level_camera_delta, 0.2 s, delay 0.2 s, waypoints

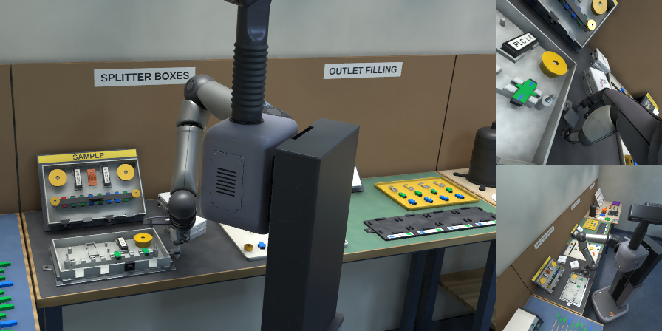R -135 840 1549, 0 100 0, -5 0 100, 24, tips 13 14 104, 13 64 105, 5 37 63, -8 34 55. Base. Camera 857, 2 36 93, 100 -6 0

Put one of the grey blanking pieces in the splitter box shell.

R500503500500500500492t500506500i500495500m500500500r500500500 B500500500
